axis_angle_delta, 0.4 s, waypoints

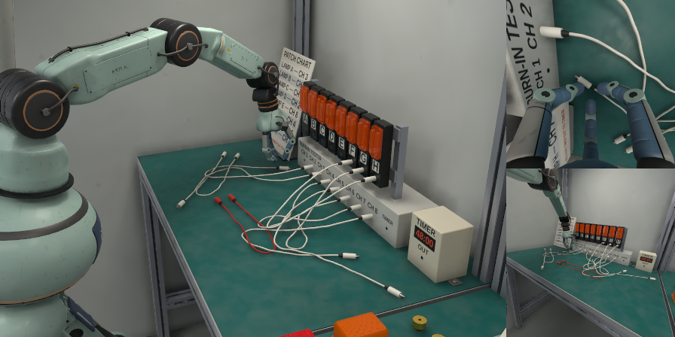R 629 294 50, 16 -8 -98, -88 43 -18, 24, tips 0 -20 146, 17 10 147, -17 10 147. Base. Camera 23 -1136 681, 32 86 -40, 94 -35 -2

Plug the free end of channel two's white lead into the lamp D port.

position: 1.3 0.1 -1.8; rotation: 0.40 -0.81 -0.44 0.1; gripper: 2.4; thumb: 0.0 0.0 0.1; index: 0.0 0.0 0.0; middle: 0.0 0.0 0.0
